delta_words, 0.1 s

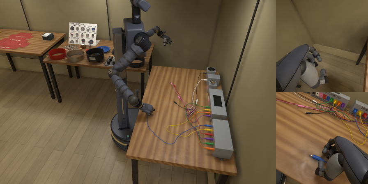R 68 1166 1281, 4 94 34, 99 0 -10, 12, tips 17 28 106, 18 66 108, 7 43 74, -10 41 66, -22 39 59. L 319 1008 2174, 18 94 -29, -84 0 -55, 12, tips 17 -27 107, 17 -66 108, 6 -44 74, -10 -40 66, -21 -39 60. Base. Camera 2032, -1 60 80, 100 1 0

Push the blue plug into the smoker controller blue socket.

R right 1 down 16 away 8 tipaway 0t500499500i500500500m500500500r500500500l500500499 L right 0 close 1i500500500m500500500r500500500l500500500 B500500500
